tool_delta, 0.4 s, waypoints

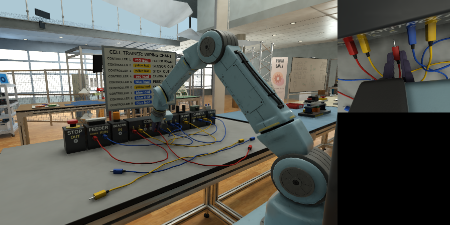R -74 233 911, -26 89 37, 82 0 57, 12. Base. Camera 293, 0 17 99, 100 1 0

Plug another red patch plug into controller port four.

R502500500500500500488
